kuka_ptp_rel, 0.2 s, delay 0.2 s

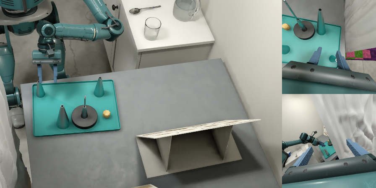R joints -14 42 47 123 -57 73 -35, 358 -324 290, 57 82 -7, 80 -57 -17, 110. L joints 63 23 -70 121 -143 98 67, 448 18 131, 56 -14 -81, -25 -97 -1, 47. Torso joints 379. Base. Camera 1453 -143 1530, -49 30 -82, 35 93 13

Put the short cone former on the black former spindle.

R: PTP_REL {A1 -0.03, A2 -0.05, A3 0.00, A4 0.02, A5 -0.01, A6 0.02, A7 -0.04}
L: PTP_REL {A1 1.59, A2 -1.08, A3 -2.03, A4 0.19, A5 0.41, A6 -0.29, A7 1.68}
